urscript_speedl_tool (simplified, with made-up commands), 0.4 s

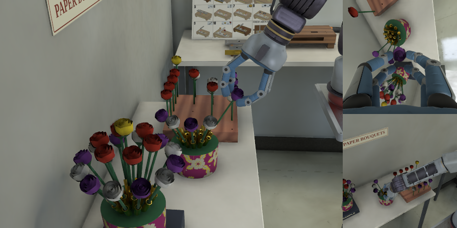R 129 376 795, -50 86 4, 76 46 -46, 24, tips 19 -20 146, 18 20 147, -18 17 146, -18 -18 146. Camera 575, -2 47 88, 100 5 0

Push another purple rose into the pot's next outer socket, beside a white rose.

speedl(in_tool([-0.026, 0.012, 0.045, 0.07, -0.01, -0.09]), a=5)
rq_move(238)
set_thumb([0.000, 0.007, -0.001])
set_index([0.000, -0.010, -0.004])
set_middle([0.000, -0.009, -0.002])
set_ring([0.000, 0.010, -0.002])
